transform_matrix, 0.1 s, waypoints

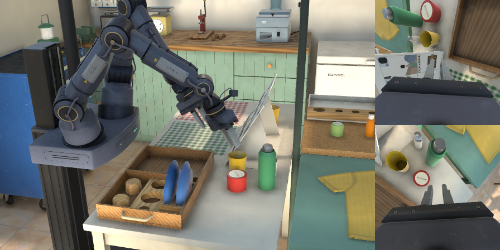R 637 -163 200, 44 7 -90, 72 -62 31, 23. L 491 21 185, 52 -1 -85, -85 -2 -52, 15. Base. Camera 894 -1523 844, -27 88 -38, 96 28 -4
right matrix: 0.538 0.719 0.439 0.637 0.779 -0.623 0.066 -0.163 0.321 0.307 -0.896 0.200; gripper: 0.023
left matrix: 0.011 -0.852 0.524 0.491 -1.000 -0.020 -0.012 0.021 0.021 -0.524 -0.852 0.185; gripper: 0.015
base: 0.000 0.000 0.000

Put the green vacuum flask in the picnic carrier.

right matrix: 0.728 0.549 0.411 0.691 0.563 -0.820 0.099 -0.127 0.392 0.159 -0.906 0.210; gripper: 0.077
left matrix: 0.012 -0.852 0.524 0.491 -1.000 -0.022 -0.013 0.021 0.022 -0.523 -0.852 0.185
